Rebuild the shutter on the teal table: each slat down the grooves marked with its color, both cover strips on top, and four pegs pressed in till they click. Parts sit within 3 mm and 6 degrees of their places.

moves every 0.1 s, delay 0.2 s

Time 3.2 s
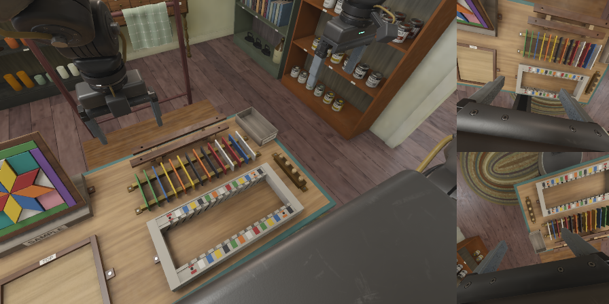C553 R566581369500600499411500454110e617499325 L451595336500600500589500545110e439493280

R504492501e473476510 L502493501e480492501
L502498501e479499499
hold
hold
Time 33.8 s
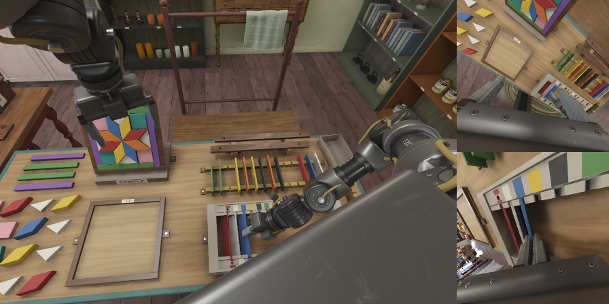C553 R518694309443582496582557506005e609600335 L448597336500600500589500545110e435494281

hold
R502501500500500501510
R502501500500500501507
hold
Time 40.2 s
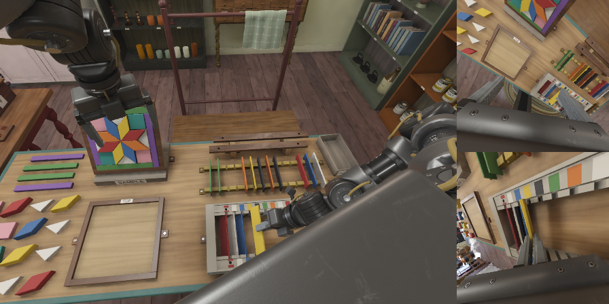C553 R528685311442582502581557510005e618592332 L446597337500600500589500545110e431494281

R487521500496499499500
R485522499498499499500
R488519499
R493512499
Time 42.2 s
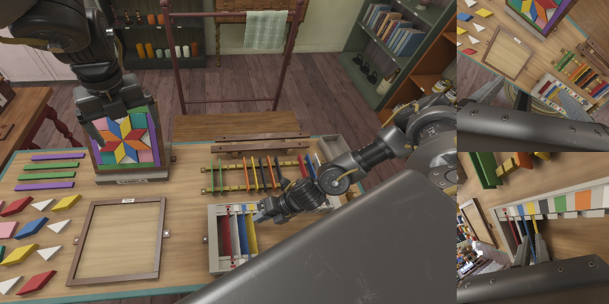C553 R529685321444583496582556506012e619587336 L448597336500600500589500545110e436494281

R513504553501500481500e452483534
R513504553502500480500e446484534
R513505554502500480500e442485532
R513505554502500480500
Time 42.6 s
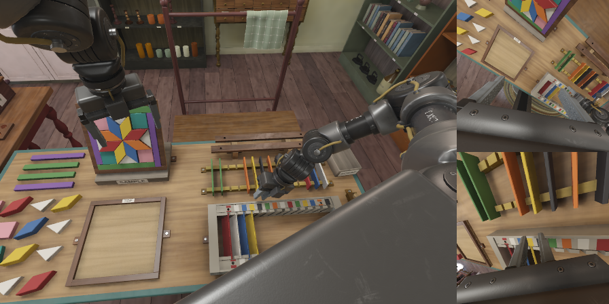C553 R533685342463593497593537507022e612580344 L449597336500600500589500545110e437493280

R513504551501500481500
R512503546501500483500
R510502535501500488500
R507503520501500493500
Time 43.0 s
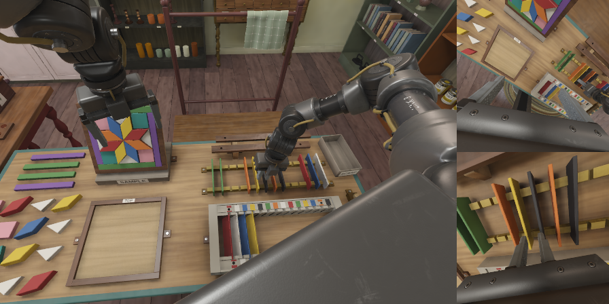C553 R539686362489599499599512507022e598575352 L450597336500600500589500545110e439493280

R506503508
hold
hold
hold
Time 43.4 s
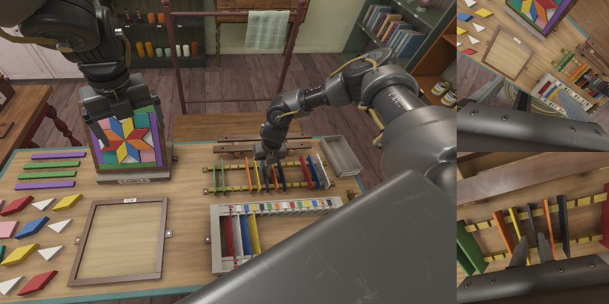C553 R544686372500600500600500507022e593575355 L452597336500600500589500545110e442493280

hold
hold
hold
R502509495
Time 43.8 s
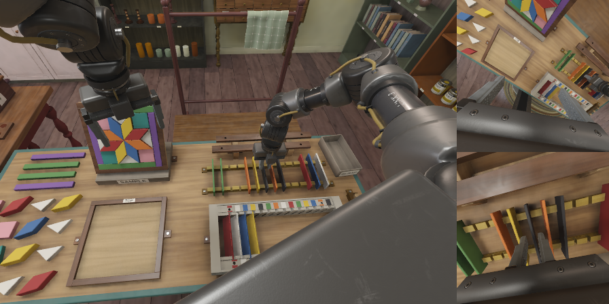C553 R543686372500600500600500507022e591575355 L451597336500600500589500545110e440493280

R504516491
R504521491
R502520496
R501513499
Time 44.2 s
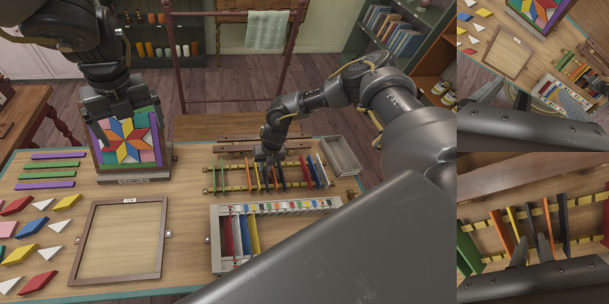C553 R544688371501600500600499507022e592576354 L452597336500600500589500545110e442493280

R500506500
hold
R501502499500500501478
hold
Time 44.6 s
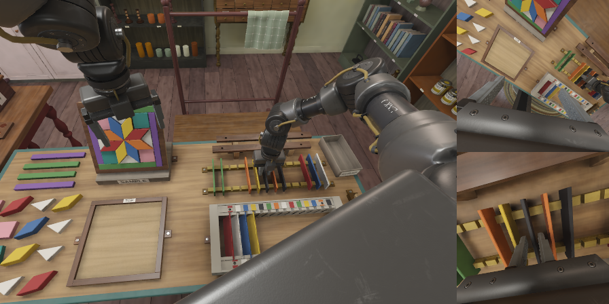C553 R543693369500600500600500507022e590580354 L452597336500600500589500545110e441493280

R502502500
hold
hold
hold
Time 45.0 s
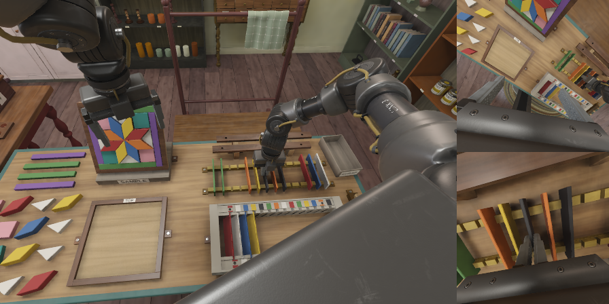C553 R544693369500600500600500507005e590580354 L452597336500600500589500545110e441493280

R500499500
R500486500
R500471498
R500464487500500505500
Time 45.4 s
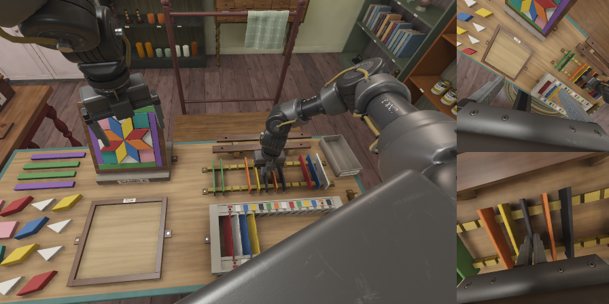C553 R544693369500600500600500507005e590580354 L452597336500600500589500545110e441493280

R501468473500499508500e511478502
R502482458500499513500e516489497
R501494448500499516500
R502502442500499518500
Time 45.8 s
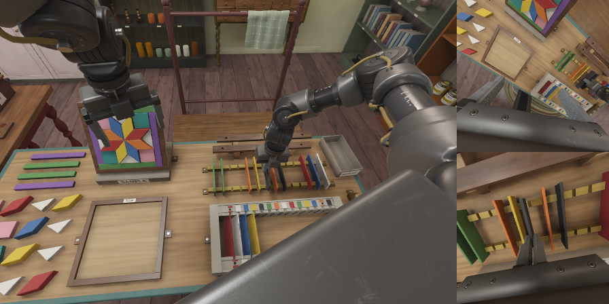C553 R543681364495600501600505508005e600572353 L452597336500600500589500545110e442493280

R501504442500499518500
R500504441500499518500
R499503440500499519500
R499502440500499519500
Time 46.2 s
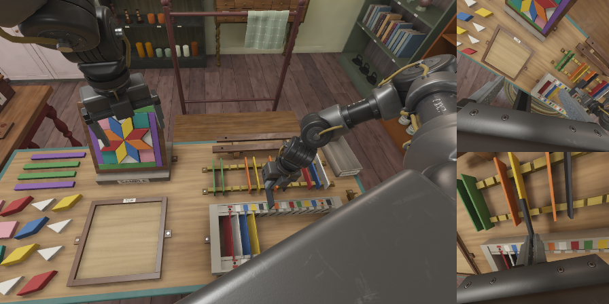C553 R542678344474597502596526509005e617574344 L452597336500600500589500545110e441493280

R500503442499500518500
R501508449499500516500e499524490
R500514460500500513500
R500515477
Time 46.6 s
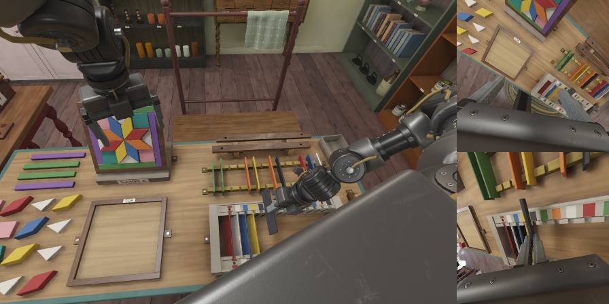C553 R541678322452588502587547510005e630579332 L451597336500600500589500545110e440493280

R500512490
R499507498
hold
hold
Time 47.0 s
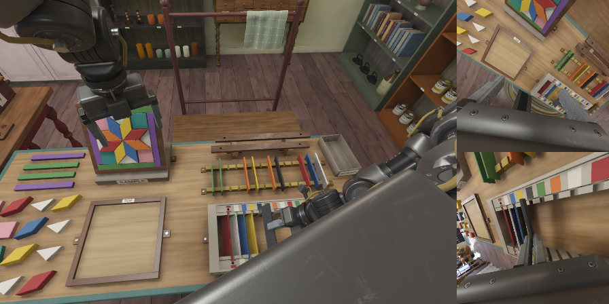C553 R539682311442582503581557511005e628586328 L449597336500600500589500545110e437493281

hold
hold
R497506499
R497511498
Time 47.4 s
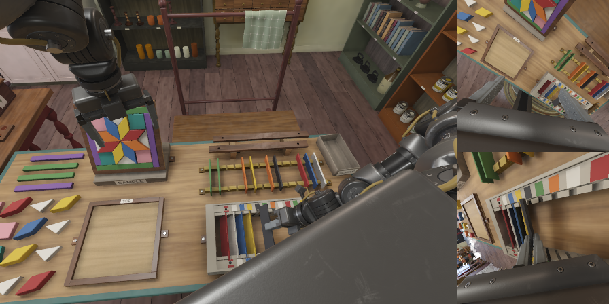C553 R535683312442582503581557510005e623587330 L446597336500600500589500545110e431494281

R497512497497501500500
R496512497494501500500
R491516499494500499500
R485521501496498499500
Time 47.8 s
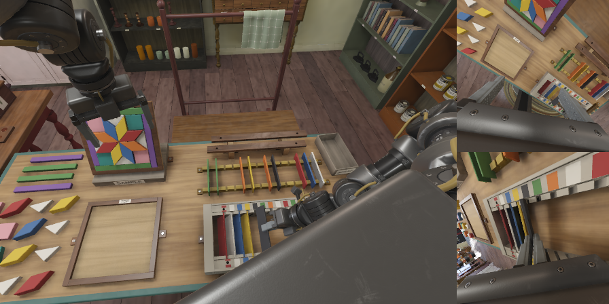C553 R531686311442581502581558509005e616590331 L442597337500600500589500545110e425495281

R484522500
R489518499
R494511499
R498504500500500501500
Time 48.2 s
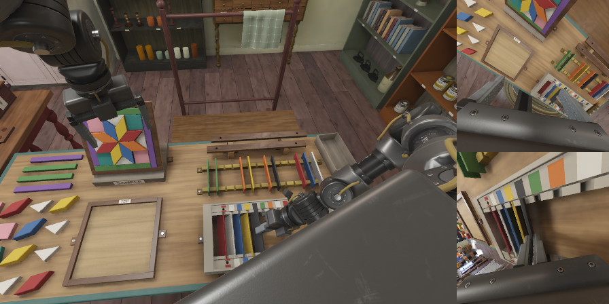C553 R526693311443582496582557506005e609595334 L441597337500600500589500545110e424495281

hold
hold
hold
R502501500500500500500
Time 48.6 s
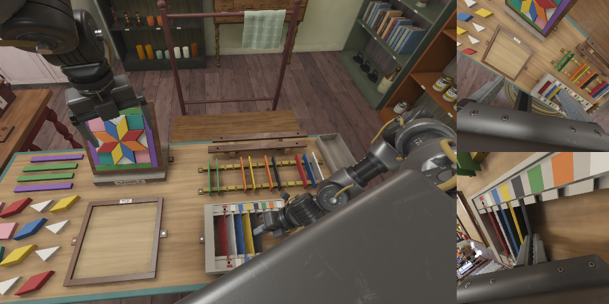C553 R526695311443582496582557506005e610597334 L443597337500600500589500545110e427495281

hold
hold
hold
R502501500500500500510
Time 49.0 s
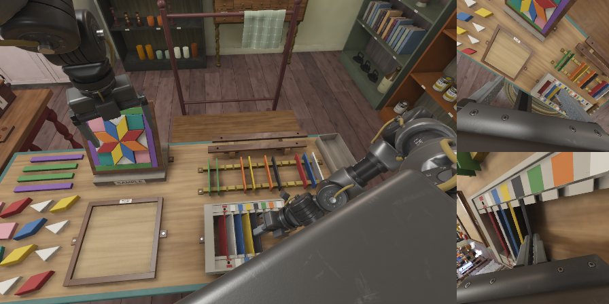C553 R526695311443582496582557506005e609597334 L443597337500600500589500545110e427495281

R502501500500500500507
hold
hold
R505497501500500501500
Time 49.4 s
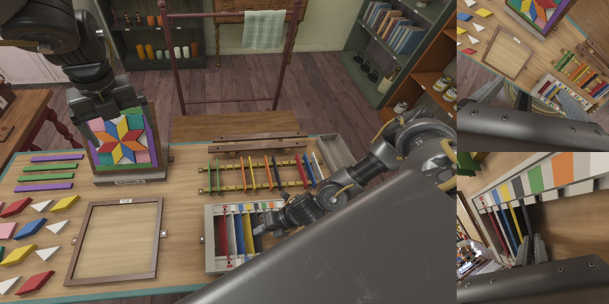C553 R527695311443582496582557506015e610596334 L443597337500600500589500545110e428495281

R511485505
R514476515
R508475531
R495482543500500498510
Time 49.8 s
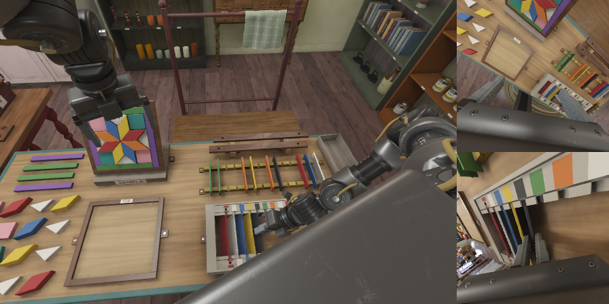C553 R530693312443582496582557506012e615594333 L445597337500600500589500545110e431494281

R480491546500500493500
R470498544501500487500e445493540
R463502542501500485500e428495544
R461503540502500484500e420493542
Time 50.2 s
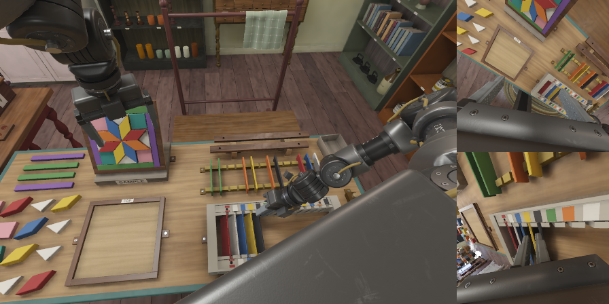C553 R529685326446584496584554506012e617585337 L447597336500600500589500545110e433494281

R459504539501500484500
R458503538502500484500
R459503538501500484500
R460503538501500484500
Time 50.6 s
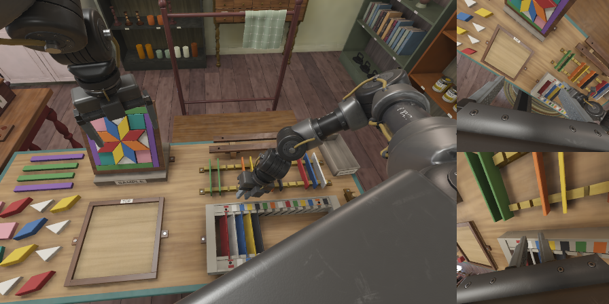C553 R513685342464593497593536507022e591583351 L446597336500600500589500545110e431494281

R462503539501500484500
R466502536502500485500
R470501533502500487500
R480500525501500490500
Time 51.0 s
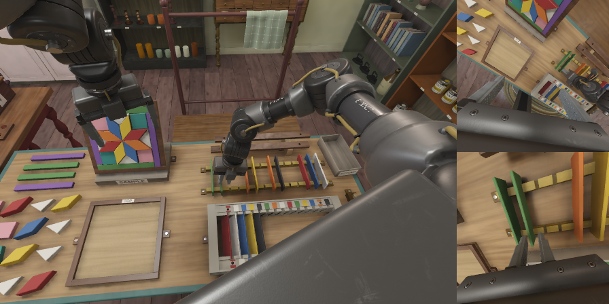C553 R500686357485599498599515507022e566581356 L448597336501600500589499546110e436494280

R492500515
R499500506
hold
R500502500
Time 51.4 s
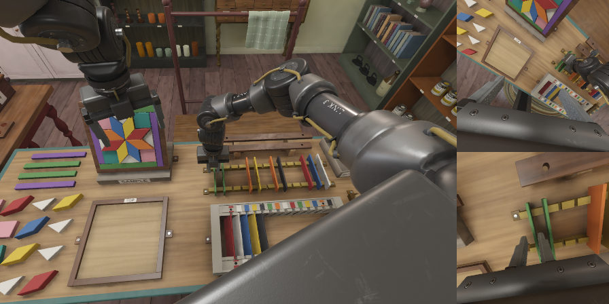C553 R492686368500600499600500507022e549580354 L452597336500600500589500545110e442493280

hold
hold
hold
hold
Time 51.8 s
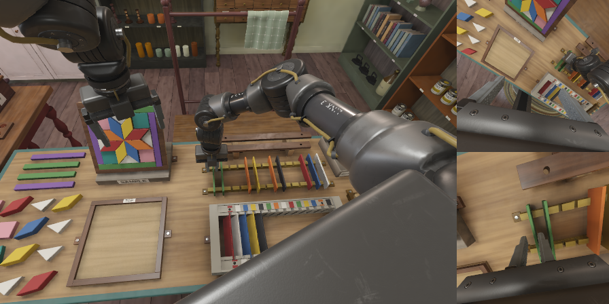C553 R491686369500600499600500507022e547580354 L452597336500600500589500545110e442493280

hold
hold
hold
hold
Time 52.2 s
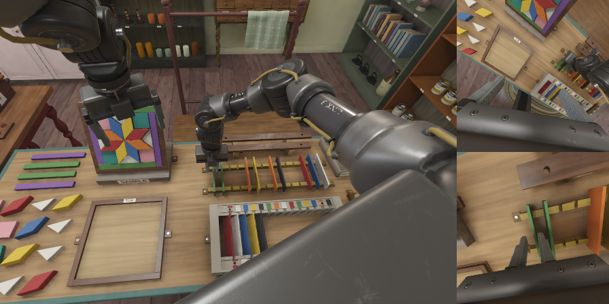C553 R491686369499600500600501507022e547580354 L452597336500600500589500545110e441493280

R503501499
R505505496
R506512492
R506518490
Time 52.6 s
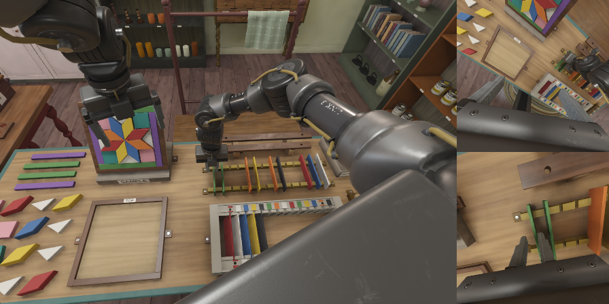C553 R492686369500600499600501507022e548580354 L452597336500600500589500545110e442493280

R504519493
R503515497
R503509498
hold
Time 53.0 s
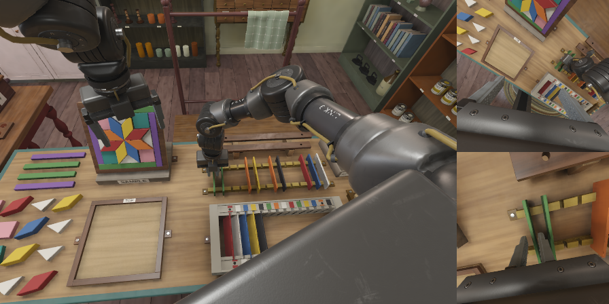C553 R492691366500600499600501507022e547584353 L452597336500600500589500545110e441493280

hold
R503501499501500500478
R503501499
hold
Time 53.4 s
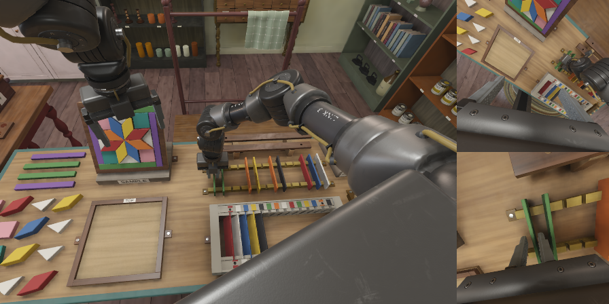C553 R492693366499600499600501507022e547585352 L452597336500600500589500545110e441493280

hold
hold
hold
R501493499e467493494
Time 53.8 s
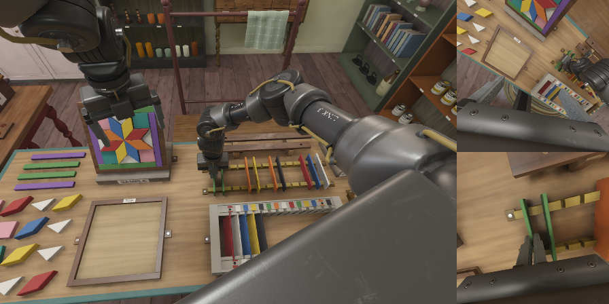C553 R492693366500600500600500507005e546585352 L452597336500600500589500545110e441493280

R501478499e473483499
R506466495500500502500
R516464486500500505500
R529474476500499507500
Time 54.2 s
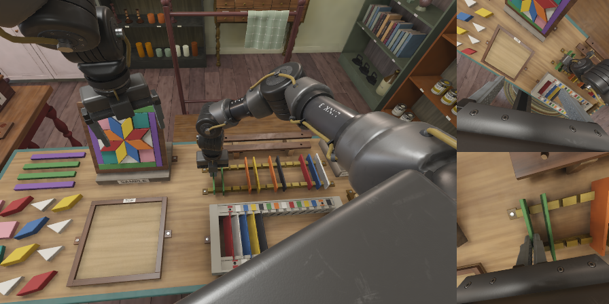C553 R492688365499600501600501507005e547582353 L452597336500600500589500545110e441493280

R538488469500499510500
R542498464500499512500
R543503462500499513500
R541502462500499513500e539507494
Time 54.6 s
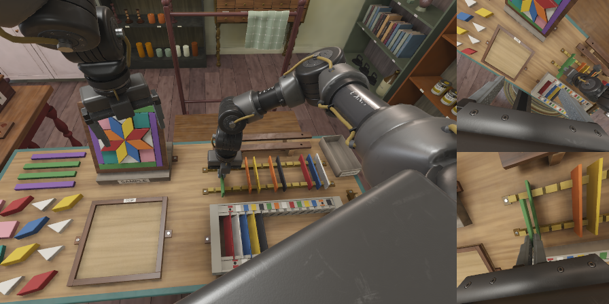C553 R503678356489599501599511508005e566576358 L452597336500600500589500545110e441493280

R541502462500499513500e539506491
R541502462500500513500
R542503462500500513500
R543503461499499513500
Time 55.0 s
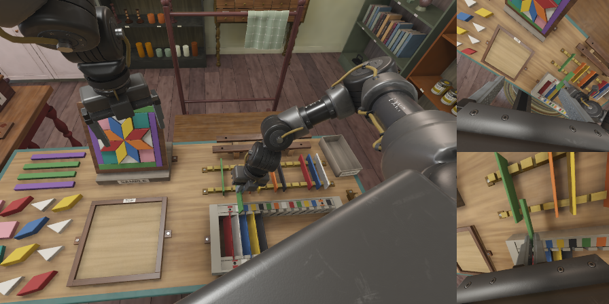C553 R518678341473596502596527509005e593579353 L452597336500600500589500545110e441493280

R542503461499499514500
R541503460500499514500
R540503460500499514500
R537505464500499512500e521503480
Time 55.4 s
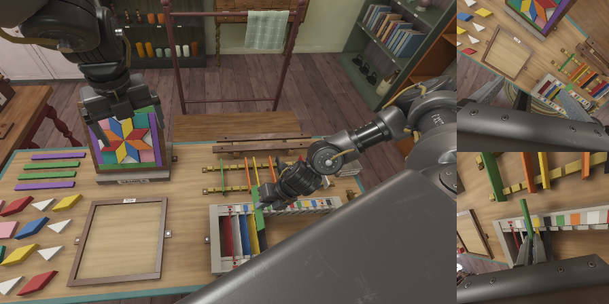C553 R534678326457590502590543509005e619581340 L452597336500600500589500545110e441493280

R531510470500500510500
R520513480500500507500
R509513490
R500509498
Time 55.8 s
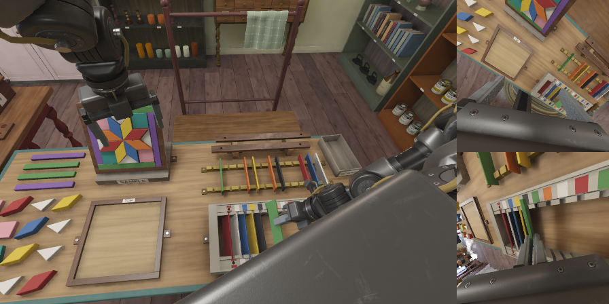C553 R545680313444583503582556511005e633581327 L450596336500600500589500545110e438493281

hold
hold
hold
hold
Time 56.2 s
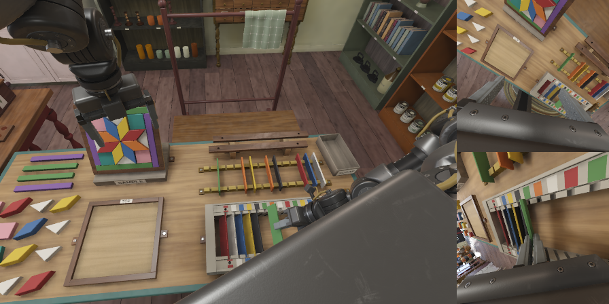C553 R542683312442581502581558510005e626583326 L446597336500600500589500545110e430494281

hold
R497501501
hold
hold
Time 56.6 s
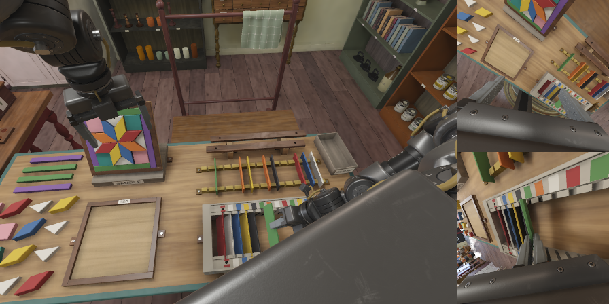C553 R537683313442582502581557511005e621585328 L441597337500600500589500546110e423495281

hold
hold
hold
hold
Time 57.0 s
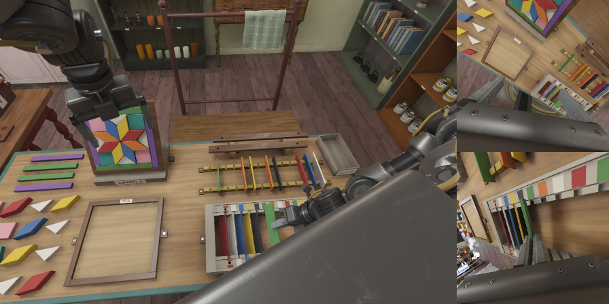C553 R540683312443582502582557511005e626584327 L443597337501600500589499546110e428495281

hold
hold
hold
hold
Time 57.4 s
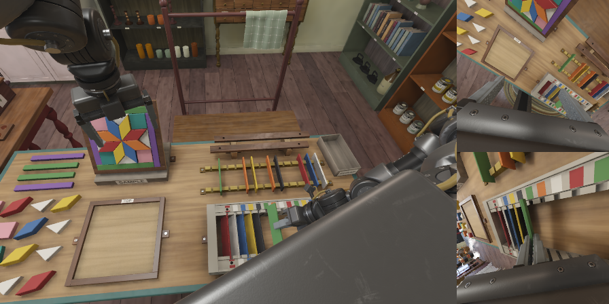C553 R544683312443582502582557511005e630583326 L447597336500600500589500545110e433494281

hold
hold
hold
hold
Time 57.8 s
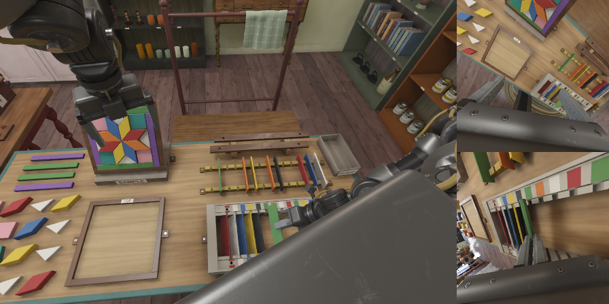C553 R544683312443582502581557511005e630583326 L447597336500600500589500545110e433494281

R499501499
R498500499
hold
hold
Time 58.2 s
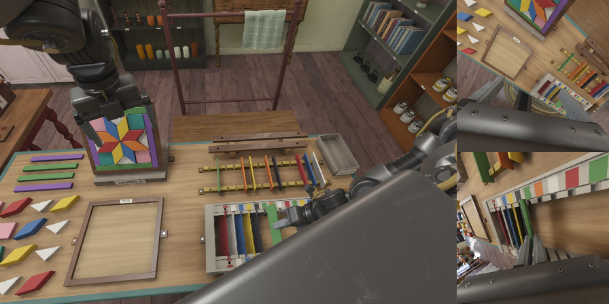C553 R541683312442582502581557511005e626583327 L445597337500600500589500545110e429494281

hold
hold
L483502496500495500500
L471501492500489500500
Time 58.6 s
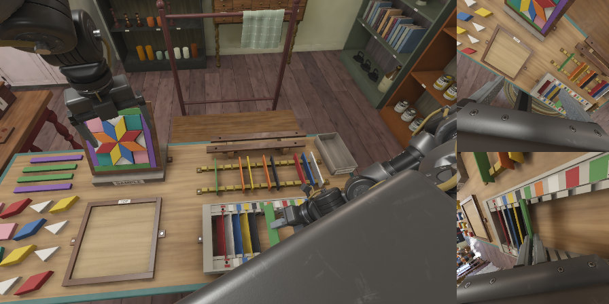C553 R537683313442582502581557510005e621584328 L441597337500600500589500545110e423495281

L461500489500484500500
L458500488500482500500e465499486
L457501487500482500500e460503485
L456501487500482500500e456506484
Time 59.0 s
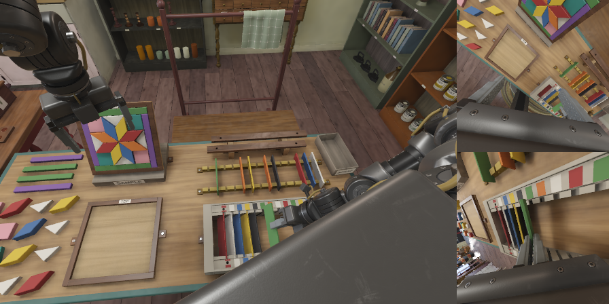C553 R538683312442582502581557510005e622584328 L430597334500600500581500559110e418494279

L455500487500482500500e456508483
L456500487500482500500e460509483
L456500487500482501500e463510482
L458500487500481501500e466511482
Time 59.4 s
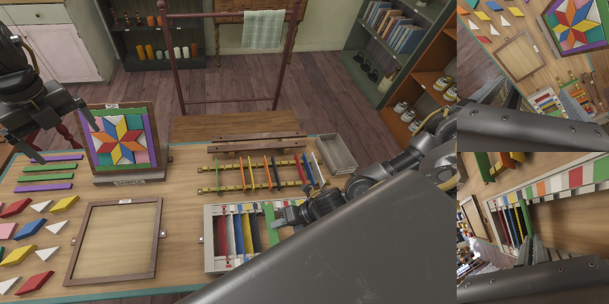C553 R538683312443582502582557511005e623584328 L412597329501600500564499577110e402497274

L459500487500481501500e469510482
L460499487500482501500e468513481
L462497486500482501500e470513481
L464497486499482501500e470517482
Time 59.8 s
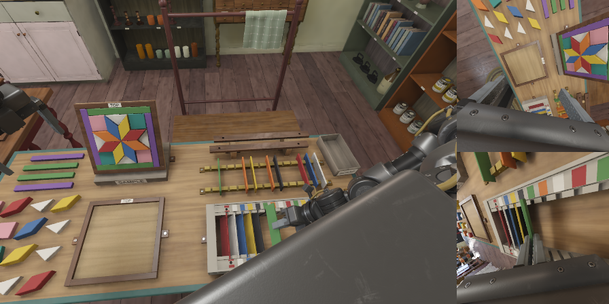C553 R543682312443582502582557511005e629584327 L398598325501600500542499591110e394501267

L466496486499482501500e471519483
L468496485500482501500
L467497486500481501500
L462499486500481501500
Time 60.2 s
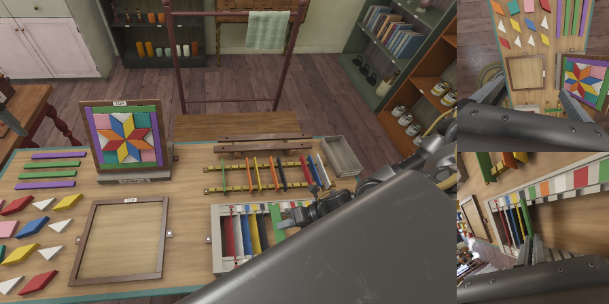C553 R549682312443582503582556511005e638582324 L386597319501600500519500598110e391504260

L457501487499481500500
L454503487499482500500
L455504487499482500500
L457504486500481500500
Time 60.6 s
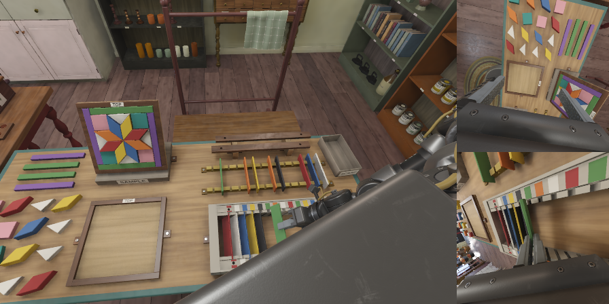C553 R548682312442582503581557511005e635582324 L366596315500600500494500600110e381507254

L460502485500481500500
L463501484499481500500
L464501484499481500500
L467504483499482499500
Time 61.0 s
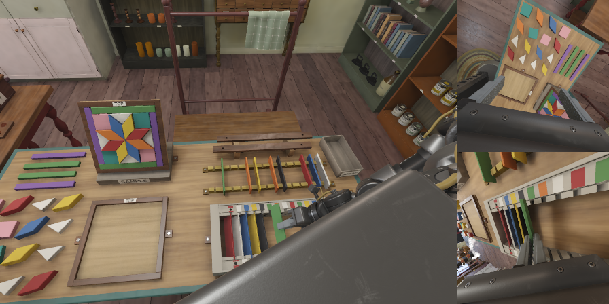C553 R549682312443582503582557511005e638582324 L349597310500600500469500595110e380510250

L475508482498486498500
L486512482497490498500e503553541
L503514485496495497500
hold
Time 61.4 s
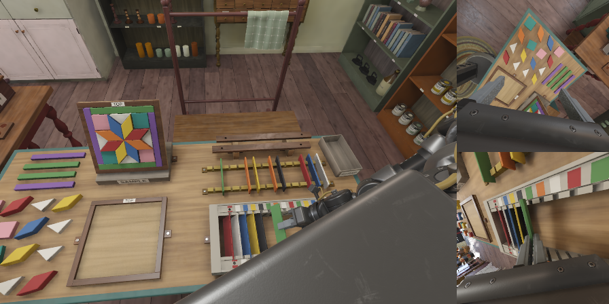C553 R549682312443582503581557511005e636582324 L330594306499600502447498585110e377514252

hold
L514507493500499503500
hold
hold
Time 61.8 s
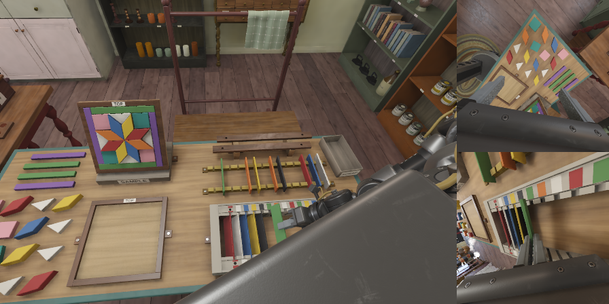C553 R549682311443582503582557511005e637582324 L330596305504600499445503584110e378521257

L510510490
hold
hold
R502509498
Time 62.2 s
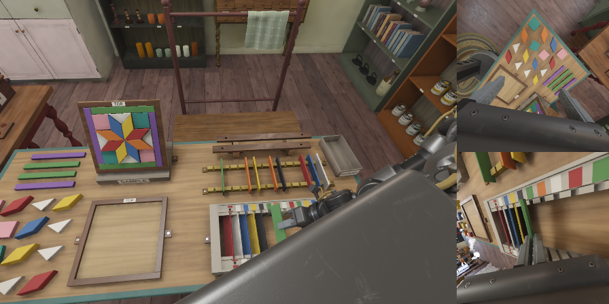C553 R549682312443582503582557511005e637582324 L330596305503600500445502583110e378520256

R501513497
R500514496496501500500
R498513497493502500500 L512511490
R493518499493501500500
